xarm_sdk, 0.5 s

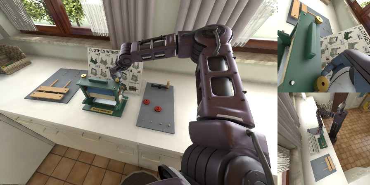R 560 -136 207, -1 -1 -100, 93 36 -1, 20, tips 12 17 104, 13 62 105, 5 36 60, -8 34 53, -18 33 48. Base. Head -28 46. Camera 122 -40 561, 61 -32 -72, -47 -88 0
arm.set_servo_cartesian([560.2, -135.7, 207.4, -179.5, 0.1, 110.8])
arm.set_gripper_position(207)
arm.move_thumb(11.9, 16.8, 103.9)
arm.move_index(12.7, 61.8, 105.4)
arm.move_middle(5.1, 36.2, 60.2)
arm.move_ring(-8.1, 33.8, 53.4)
arm.move_little(-18.0, 33.3, 47.5)
base.move(0.0, 0.0, 0.0)
head.move(-27.9, 46.0)

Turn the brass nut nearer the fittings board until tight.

arm.set_servo_cartesian([560.9, -135.9, 207.1, -180.1, 0.0, 138.6])
arm.set_gripper_position(209)
arm.move_thumb(11.5, 16.6, 103.9)
arm.move_index(12.4, 62.2, 105.4)
arm.move_middle(4.8, 36.2, 61.4)
arm.move_ring(-8.1, 33.6, 54.5)
arm.move_little(-17.9, 33.0, 50.3)
base.move(0.1, 0.0, 0.0)
